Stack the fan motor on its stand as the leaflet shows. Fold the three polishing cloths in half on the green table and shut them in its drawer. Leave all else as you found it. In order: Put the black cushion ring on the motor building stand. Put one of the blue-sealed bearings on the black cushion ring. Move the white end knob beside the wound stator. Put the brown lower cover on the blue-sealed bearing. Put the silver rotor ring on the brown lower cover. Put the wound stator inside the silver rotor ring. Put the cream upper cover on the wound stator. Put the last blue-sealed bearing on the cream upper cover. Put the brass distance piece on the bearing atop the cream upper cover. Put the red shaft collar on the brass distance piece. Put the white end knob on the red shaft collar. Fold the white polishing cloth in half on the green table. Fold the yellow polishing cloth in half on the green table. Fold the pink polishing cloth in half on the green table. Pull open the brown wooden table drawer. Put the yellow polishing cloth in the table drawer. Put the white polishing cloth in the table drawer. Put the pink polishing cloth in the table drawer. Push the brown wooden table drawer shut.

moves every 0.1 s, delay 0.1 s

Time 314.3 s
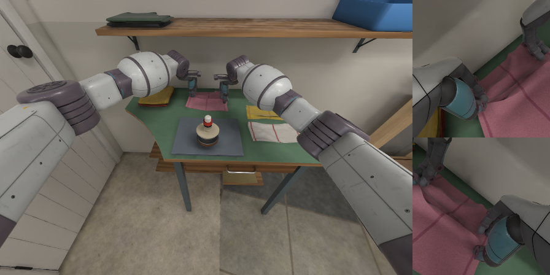C546 R524623451500600500489500599029t522537652i529584654m506588654e580575322 L477619454500600504480504402000t521445651i530434654m506432653e410557329 E502546

Ri500497500
Rt500502500m500498500
hold
Rt500502500i500497500m500498500
Rt500502500m500498500
Ri500496499
Rt500502500m500498500
Ri500496499
R500501499
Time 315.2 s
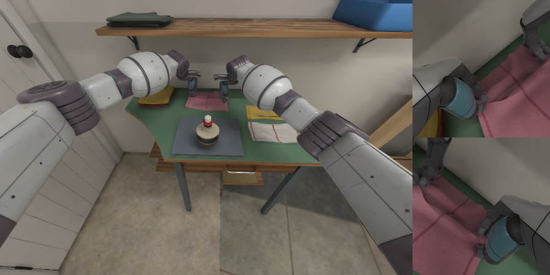C546 R524623451500600500489499599021t522541652i529579654m506585654e580575322 L477619454500600504480504402000t521445651i530434654m506432653e410557329 E502546

Rt500501500m500498500
R500500498t500502500i500499500
hold
R500501498i500499500m500497499
Ri500498500
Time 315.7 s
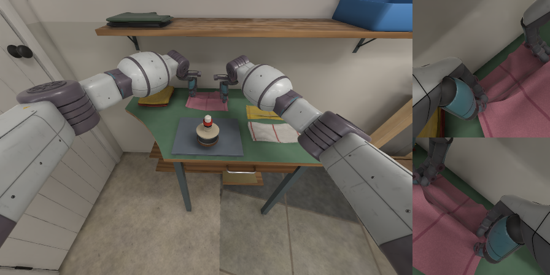C546 R524622450500600500489500599017t522543652i529577653m506584654e580576322 L477619454500600504480504402000t521445651i530434654m506432653e410557329 E502546

R501500499t500501500
R501500499m500498500
R501500498t500501500
R500500498i500499500
R500500498t499501500m500498500
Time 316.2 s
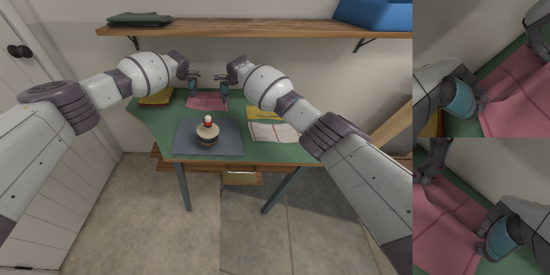C546 R524623449500600500489500599013t522545652i529575653m506581654e581576322 L477619454500600504480504402000t521445651i530434654m506432653e410557329 E502546

Ri500499500
R500500499t500501500i500499500
R500500498t500501500i500498500m500499500
Rt500501500m500499500
R501500499t500501500
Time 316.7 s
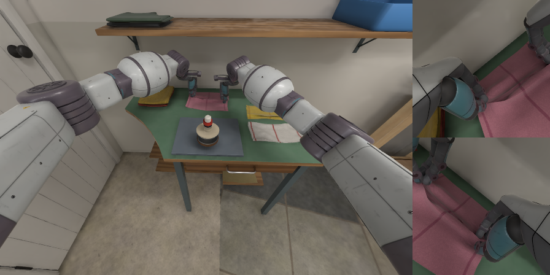C546 R524622449500600500489500599010t522546652i529573653m506579654e582576321 L477619454500600504480504402000t521445651i530434654m506432653e410557329 E502546

R500501499t500502500i500499500m500498500
R500501498
R500500498i500498500
Rt500501500m500498500
hold
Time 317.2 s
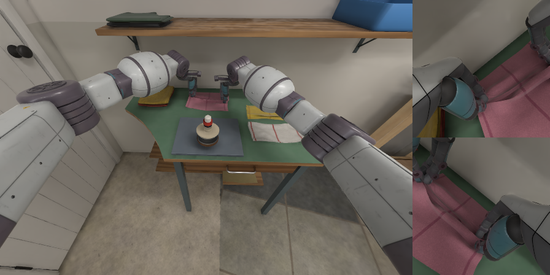C546 R524622448500600500489500599006t522548652i529571654m506578654e583577321 L477619454500600504480504402000t521445651i530434654m506432653e410557329 E502546

Rt500502500i500498500m500498500
hold
Rt500503499i500497499m500498499
Rt501510497i500493498m500495499
Rt502518494i500488496m500493498
Rt502519493i500488496
R500501500t502519492i500487495m500493497
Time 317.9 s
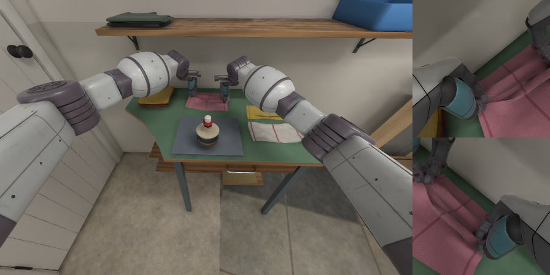C546 R524622448500600500489500599002t522549652i529569654m506574654e583577321 L477619454500600504480504402000t521445651i530434654m506432653e410557329 E502546

Rt501519492
hold
Rm501495498
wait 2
R500500500
R500498500
R500496501
R501495501502500500500 L500499500501500500500
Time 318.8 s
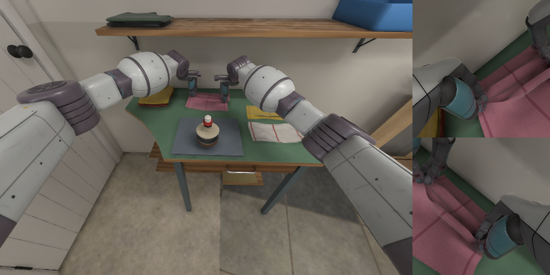C546 R524622448500600500489500599000t523550652i530569654m506572653e583577321 L477619454500600504480504402000t521445651i530434654m506432653e410557329 E502546

R501493501 L500498500
R501492501503500500500 L500497500501500499500
R500491502503500500500 L500496500501500499500
R500492501503500500500 L499496500502500500500
R500491502503500500500 L500495500502500500500
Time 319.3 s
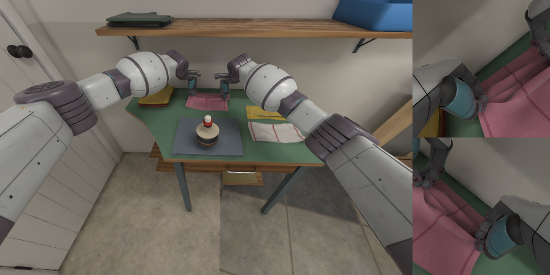C546 R524618449500600505489495599000t523550652i530569654m506572653e585576320 L477618454501600506480506402000t521445651i530434654m506432653e409557329 E502546

R501491503503500501500e506496499 L500495499502500499500
R501493502502500501500 L500496500
R500497501501500500500 L500498500
R499500500
hold
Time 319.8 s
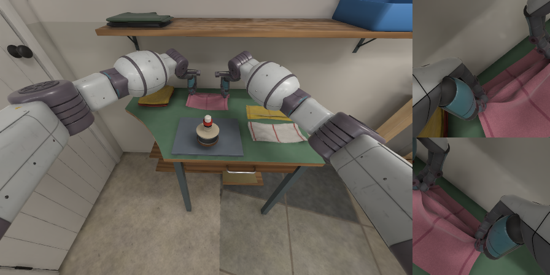C546 R525615450499600508489491599000t523550652i530569654m506572653e587575320 L477616455502600508480509402000t521445651i530434654m506432653e407556328 E502546

hold
hold
R500497500502500500500 L500498500502500500500e497496500
R500495500503500500500 L500495499503500500500
R501492500505500501500 L499491499505500499500
R501490500506500501500 L499490499506500499500
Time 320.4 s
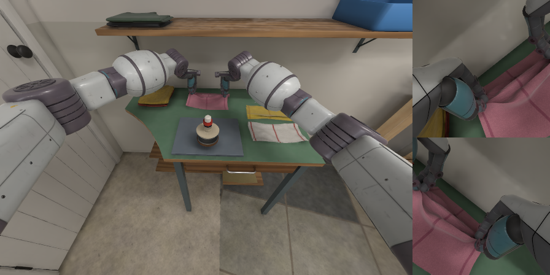C546 R524613450499599512489488599000t523550652i530569654m506572653e588576320 L477614454502599511480512403000t521445651i530434654m506432653e406555328 E502546

R501490500507500501500 L500490499507500499500
R501490500507500501500 L500489499507500498500
R501490500507500501500 L499489499506500498500
R501488500507500501500 L500488498506500499500
R501488500507500501500 L500488498507500499500
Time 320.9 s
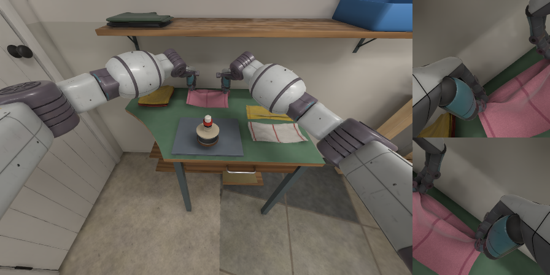C546 R525608450497597524489476596000t523550652i530569654m506572653e593578317 L477608455505597523481524405000t521445651i530434654m506432653e399556325 E502546

R501488500506500501500 L500489498507500498500
R500488499506500500500 L500489498506500498500e490499496
R500488499507500500500 L499488498506500499500e490498496
R500488499507500501500 L500487498506500499500e491500496
R500488499506500501500 L500488498506500499500e492502496
